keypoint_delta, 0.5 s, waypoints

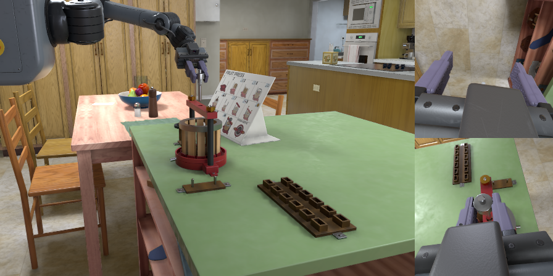R -24 111 1093, 28 54 -79, -94 0 -34, 27. L -702 82 1336, 0 100 0, 99 0 16, 94. Base. Camera 380, 0 27 96, 100 0 0

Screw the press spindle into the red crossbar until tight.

R502509499474500491525501509 L500500500 B499500500
